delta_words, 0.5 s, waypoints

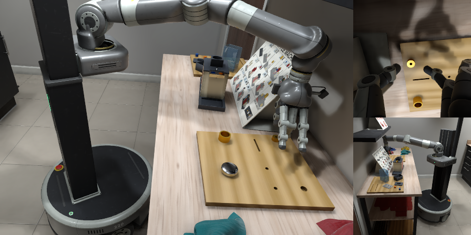R 391 457 668, -1 100 -5, -11 -5 -99, 59, tips 0 -42 176, 30 121 160, 0 40 178, -30 125 157. Base. Camera 1329, 4 55 83, 100 -8 0

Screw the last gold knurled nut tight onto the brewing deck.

R left 1 down 26 away 1 close 32t500519500i500503497m500482500r500500500 B500500500
